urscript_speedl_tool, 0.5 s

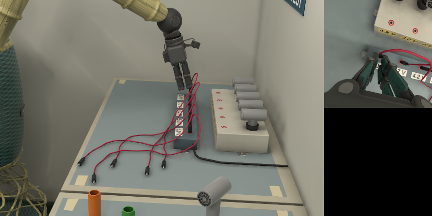R 98 540 1602, 27 96 -1, -6 1 -100, 11. Camera 627, 1 37 93, 100 -3 0

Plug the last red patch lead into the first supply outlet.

speedl(in_tool([-0.013, 0.000, 0.048, 0.01, 0.00, 0.00]), a=5)
rq_move(255)
